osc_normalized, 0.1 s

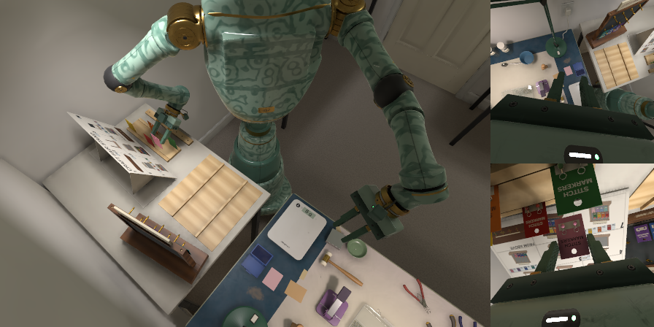R 37 -456 115, 55 -59 -60, 73 68 0, 55. L 643 98 482, 14 -57 -81, -97 -23 0, 30. Base. Camera 817 -158 1156, -50 6 -87, 12 99 0

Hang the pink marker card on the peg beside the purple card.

[0.054, 0.025, 0.097, -0.001, 0.004, -0.004, 0.05, 0.000, 0.000, 0.000, 0.000, 0.000, 0.000, 0.46, 0.000, 0.000, 0.000]
